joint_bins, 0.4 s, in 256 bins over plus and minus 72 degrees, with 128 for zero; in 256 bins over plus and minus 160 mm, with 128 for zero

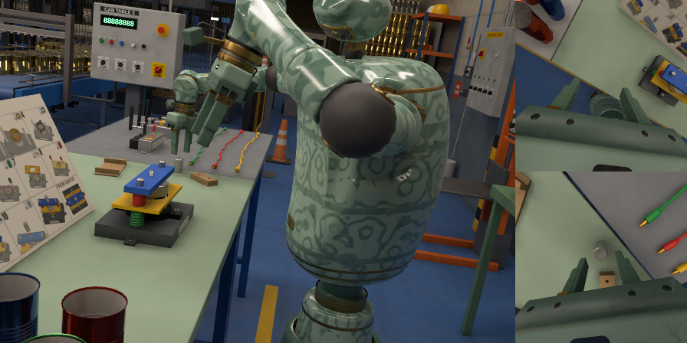R joints 101 88 -104 92 -119 94 20, 394 -561 76, 1 0 -100, -70 -72 -1, 48. L joints 107 62 -66 131 -133 133 22, 398 262 300, 34 2 -94, 6 -100 0, 70. Torso joints 323. Base. Camera 466 1118 470, -19 -95 -25, -98 16 13

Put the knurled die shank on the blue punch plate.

121 125 125 125 132 116 133 111 128 128 128 128 128 128 128 162 128 128 128 128
